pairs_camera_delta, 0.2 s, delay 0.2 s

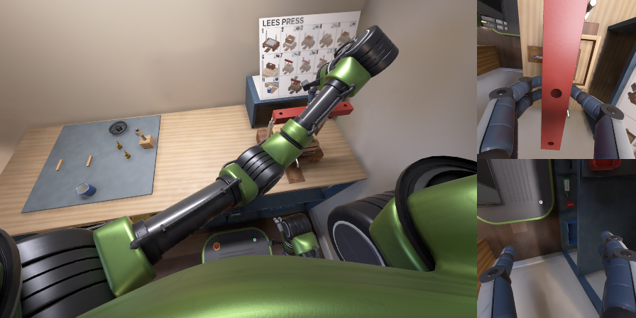R 196 355 744, -4 27 96, -15 -95 26, 126, tips 0 -75 146, 12 74 147, -12 74 147. L 262 -169 569, 0 50 87, -16 -86 49, 33, tips 0 25 144, 12 -25 146, -12 -25 146. Base. Head -9 60. Camera 1526, 0 -50 -87

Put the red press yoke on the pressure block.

R: position x=-1 y=+0 z=+0 rotation rx=+0.0 ry=+0.1 rz=-0.1 thumb thumb_x=+0 thumb_y=+0 thumb_z=+0 index index_x=+0 index_y=+0 index_z=+0 middle middle_x=+0 middle_y=+0 middle_z=+0 | L: position x=-5 y=+4 z=+9 grip=-15 thumb thumb_x=+0 thumb_y=-30 thumb_z=-13 index index_x=+0 index_y=+26 index_z=-10 middle middle_x=+0 middle_y=+27 middle_z=-11 | base forward=+0 left=+0 turn_left=+0.0
